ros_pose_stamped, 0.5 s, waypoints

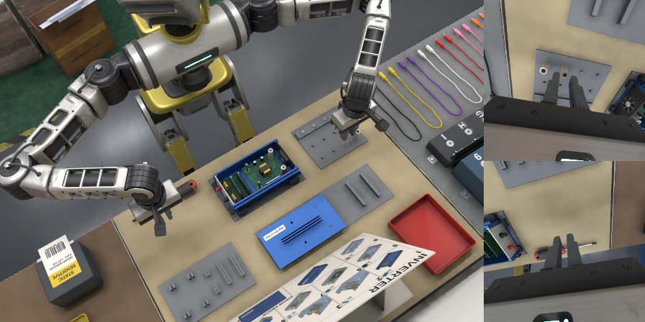R 368 -250 120, 0 0 -100, 5 -100 0, 11. L 382 297 67, 0 -1 -100, 4 -100 1, 19. Base. Camera 835 -209 1155, -43 17 -89, 48 87 -7
right_pose: {position: {x: 0.3681, y: -0.2500, z: 0.1203}, orientation: {x: -1.000, y: -0.024, z: -0.001, w: 0.001}}
right_gripper: {position: 0.0108}
left_pose: {position: {x: 0.3822, y: 0.2971, z: 0.0674}, orientation: {x: 1.000, y: 0.021, z: 0.000, w: 0.003}}
left_gripper: {position: 0.0187}
base: {forward: 0.0000, left: 0.0000, turn_left: 0.000}

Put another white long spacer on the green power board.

right_pose: {position: {x: 0.3683, y: -0.2498, z: 0.1200}, orientation: {x: -1.000, y: -0.024, z: 0.000, w: 0.001}}
left_pose: {position: {x: 0.3825, y: 0.2967, z: 0.0403}, orientation: {x: 1.000, y: 0.021, z: 0.000, w: 0.003}}
